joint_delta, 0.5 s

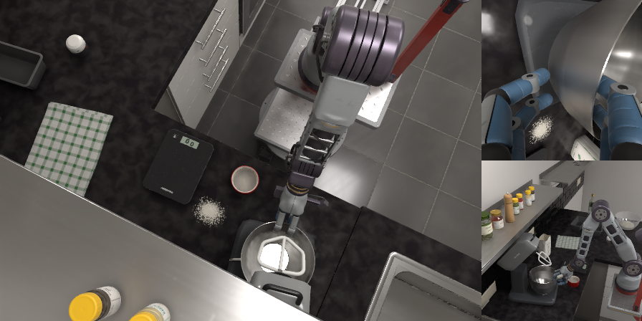R joints -10 30 142 0 -27 0, 633 86 142, 58 11 -81, 80 14 59, 26, tips 18 -22 146, 18 20 146, -18 20 145, -18 -21 146. Torso joints 591. Camera 761 17 1259, -21 -11 -97, -44 90 0

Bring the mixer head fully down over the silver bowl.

R500450501500549501509t500497501i500506500m500505501r500496500
